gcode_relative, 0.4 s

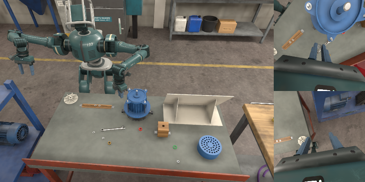R 415 -311 1088, 27 -6 -96, -1 -100 6, 62. L 491 344 989, 0 -1 -100, 78 63 0, 15. Base. Camera 1319 532 1839, -72 -7 -69, -8 100 -1

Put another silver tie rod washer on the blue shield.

T2 G91 G1 X10.8 Y39.4 Z0.0 A-0.3 B0.2 C5.3 S0.0
